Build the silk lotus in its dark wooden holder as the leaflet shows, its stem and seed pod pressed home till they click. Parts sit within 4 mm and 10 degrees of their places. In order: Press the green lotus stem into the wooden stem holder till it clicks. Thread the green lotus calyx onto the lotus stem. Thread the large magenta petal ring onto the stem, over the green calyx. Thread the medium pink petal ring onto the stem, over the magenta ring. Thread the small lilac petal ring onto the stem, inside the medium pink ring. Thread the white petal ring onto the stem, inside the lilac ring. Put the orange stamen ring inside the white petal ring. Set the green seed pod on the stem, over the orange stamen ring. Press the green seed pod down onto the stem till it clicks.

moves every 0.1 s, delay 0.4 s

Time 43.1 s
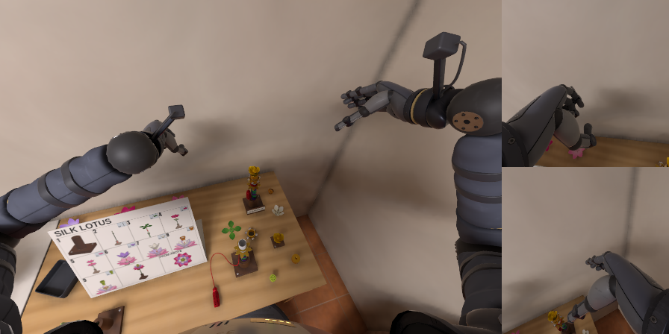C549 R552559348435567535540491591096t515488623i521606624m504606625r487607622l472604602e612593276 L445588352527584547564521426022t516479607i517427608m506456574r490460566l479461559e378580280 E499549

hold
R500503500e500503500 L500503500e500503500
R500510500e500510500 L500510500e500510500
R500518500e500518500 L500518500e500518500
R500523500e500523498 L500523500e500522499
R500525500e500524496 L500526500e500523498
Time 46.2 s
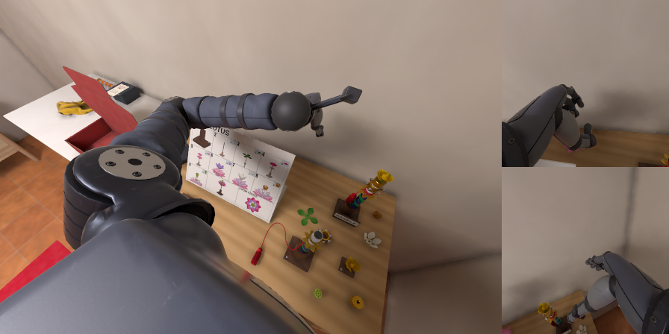C554 R620558269483567572595491531096t515488623i521606624m504606625r487607622l472604602e606592176 L552587352553584511487521403022t516479607i517427608m506456574r490460566l479461559e453578354 E547555

hold
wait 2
Le499494502
Le498483506
Le497476508
Le497474508
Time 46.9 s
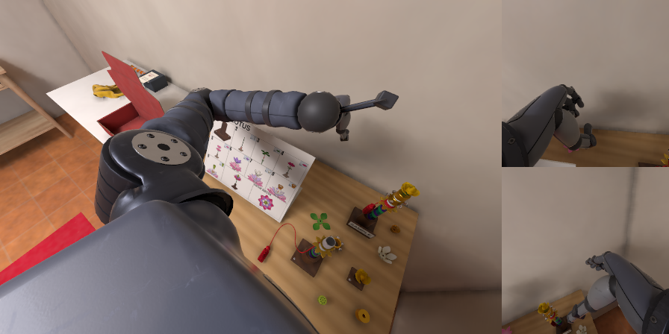C555 R623558258489567574597491522096t515488623i521606624m504606625r487607622l472604602e601592167 L562586347554584506479521405022t516479607i517427608m506456574r490460566l479461559e464578358 E552555

Le497473507
Le499475505
Le500475504
Le500478503
Le500481502
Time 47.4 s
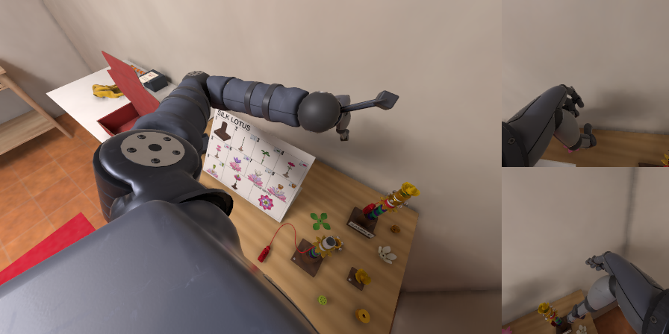C555 R623557258489567574597491522096t515488623i521606624m504606625r487607622l472604602e601591167 L562586347554584506479521405022t516479607i516427608m506456574r490460566l479461559e463569361 E552555

hold
hold
L501501498501502500500
L502502495503505500500
L503504491505510499500
